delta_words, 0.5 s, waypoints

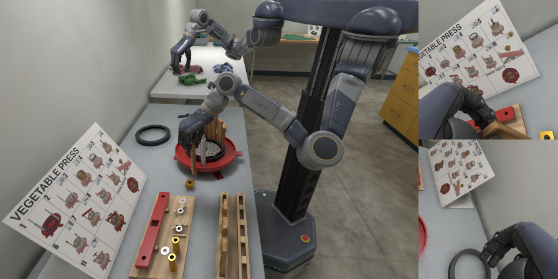R -118 305 1034, 0 100 0, -75 0 -66, 27, tips 15 26 125, 24 68 126, 6 68 125, -10 41 66, -21 39 60. L -52 431 615, 1 100 0, 98 -1 22, 7, tips 16 -35 124, 23 -57 125, 7 -56 125, -10 -41 57, -22 -41 52. Base. Camera 666, 1 55 83, 100 -1 0

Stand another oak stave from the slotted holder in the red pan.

R right 0 open 1t500500500m500500500r500500499l500501498 L left 38 up 5 away 108 ccw 14 close 7t501481493i498509496m499510495r499498499l500500500 B500500500
